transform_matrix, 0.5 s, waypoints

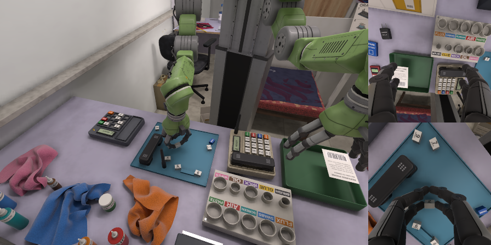R 459 11 49, -7 -16 -99, -92 39 0, 0, tips 18 -7 146, 18 6 146, -18 17 146, -18 -18 147. L 393 430 216, 0 0 -100, 42 -91 0, 126, tips 18 74 147, 18 -74 147, -18 -74 147, -18 74 147. Base. Camera 805 339 579, -57 -47 -68, -61 79 -3
right matrix: -0.387 -0.919 -0.069 0.459 -0.906 0.394 -0.156 0.011 0.171 0.002 -0.985 0.049; gripper: 0.000; thumb: 0.018 -0.007 0.146; index: 0.018 0.006 0.146; middle: -0.018 0.017 0.146; ring: -0.018 -0.018 0.147
left matrix: 0.907 0.422 0.003 0.393 0.422 -0.907 0.001 0.430 0.003 0.001 -1.000 0.216; gripper: 0.126; thumb: 0.018 0.074 0.147; index: 0.018 -0.074 0.147; middle: -0.018 -0.074 0.147; ring: -0.018 0.074 0.147
base: 0.000 0.000 0.000

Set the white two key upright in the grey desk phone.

right matrix: 0.359 -0.928 0.098 0.463 -0.896 -0.372 -0.242 0.015 0.262 -0.001 -0.965 0.063; thumb: 0.018 -0.005 0.145; index: 0.018 0.003 0.144; middle: -0.018 0.012 0.145; ring: -0.018 -0.013 0.144
left matrix: 0.912 0.411 0.003 0.392 0.411 -0.912 0.001 0.430 0.003 0.000 -1.000 0.217
